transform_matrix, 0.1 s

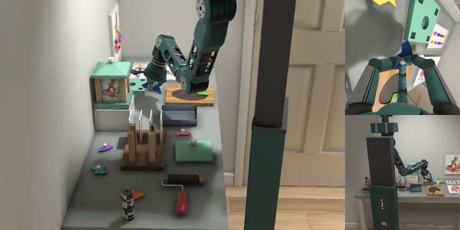R 402 -374 77, 27 -53 -81, -18 -85 50, 8, tips 0 -13 151, 11 7 152, -10 6 152. Base. Camera -138 1463 974, 21 -85 -48, -97 -23 -1
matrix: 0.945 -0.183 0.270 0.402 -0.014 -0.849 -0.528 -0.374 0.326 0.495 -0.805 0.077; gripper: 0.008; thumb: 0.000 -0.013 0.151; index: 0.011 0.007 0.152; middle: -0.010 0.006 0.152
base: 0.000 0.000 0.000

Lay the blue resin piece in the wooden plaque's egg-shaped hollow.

matrix: 0.919 0.104 0.380 0.387 0.343 -0.687 -0.641 -0.384 0.194 0.719 -0.667 0.085; gripper: 0.000; thumb: 0.000 -0.002 0.146; index: -0.004 -0.002 0.143; middle: 0.005 -0.003 0.142
